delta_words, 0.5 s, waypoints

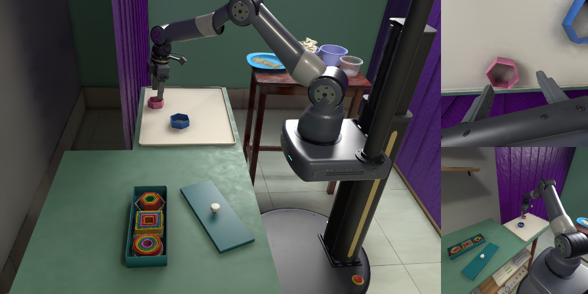R -206 674 1368, -11 99 -5, 36 0 -93, 72. Base. Camera 754, 3 56 83, 100 -6 0

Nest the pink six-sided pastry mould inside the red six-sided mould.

R left 11 down 22 away 22 tipaway 0 B500500500
